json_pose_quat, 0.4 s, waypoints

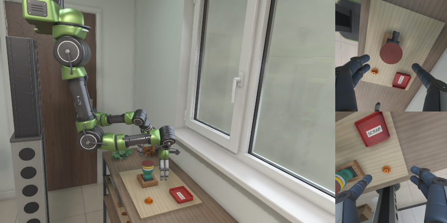R 485 -302 974, 0 0 -100, -29 -96 0, 84, tips 0 -51 145, 12 50 147, -12 50 147. L 501 -67 990, 0 -1 -100, 99 16 -1, 92, tips 0 55 145, 12 -54 146, -12 -54 146. Base. Camera 19 -1214 1526, 45 87 -22, 89 -45 6
{"right": {"position": [0.485, -0.302, 0.974], "rotation": [0.002, 0.989, -0.145, -0.001], "gripper": 0.084, "thumb": [0.000, -0.051, 0.145], "index": [0.012, 0.050, 0.147], "middle": [-0.012, 0.050, 0.147]}, "left": {"position": [0.501, -0.067, 0.990], "rotation": [0.000, 0.648, 0.761, -0.004], "gripper": 0.092, "thumb": [0.000, 0.055, 0.145], "index": [0.012, -0.054, 0.146], "middle": [-0.012, -0.054, 0.146]}, "base": [0.000, 0.000, 0.000]}

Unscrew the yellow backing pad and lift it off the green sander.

{"right": {"position": [0.485, -0.303, 0.974], "thumb": [0.000, -0.052, 0.145], "index": [0.012, 0.050, 0.146], "middle": [-0.012, 0.050, 0.146]}, "left": {"position": [0.502, -0.066, 0.977], "rotation": [-0.001, 0.665, 0.747, -0.003], "gripper": 0.088, "thumb": [0.000, 0.051, 0.145], "index": [0.012, -0.050, 0.146], "middle": [-0.012, -0.050, 0.146]}}
